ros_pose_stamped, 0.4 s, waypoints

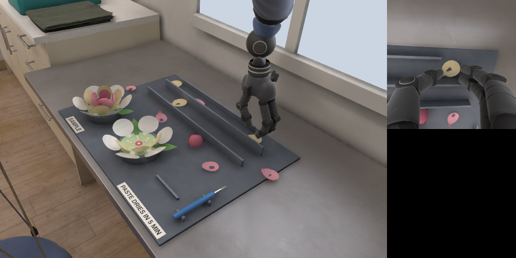R 651 -656 62, 1 -9 -100, -36 -93 8, 36, tips 0 -30 177, 15 29 178, -15 28 179. Base. Camera -132 -900 634, 69 41 -60, 53 -85 3
pose: {position: {x: 0.6510, y: -0.6556, z: 0.0618}, orientation: {x: 0.982, y: -0.184, z: 0.014, w: 0.044}}
gripper: {position: 0.0361}
thumb: {thumb_x: 0.0000, thumb_y: -0.0299, thumb_z: 0.1772}
index: {index_x: 0.0152, index_y: 0.0289, index_z: 0.1783}
middle: {middle_x: -0.0152, middle_y: 0.0284, middle_z: 0.1786}
base: {forward: 0.0000, left: 0.0000, turn_left: 0.000}

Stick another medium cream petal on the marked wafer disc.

pose: {position: {x: 0.6497, y: -0.6573, z: 0.0531}, orientation: {x: 0.983, y: -0.180, z: 0.015, w: 0.043}}
gripper: {position: 0.0363}
thumb: {thumb_x: 0.0000, thumb_y: -0.0301, thumb_z: 0.1771}
index: {index_x: 0.0152, index_y: 0.0284, index_z: 0.1781}
middle: {middle_x: -0.0152, middle_y: 0.0285, middle_z: 0.1785}
base: {forward: 0.0001, left: 0.0000, turn_left: 0.000}
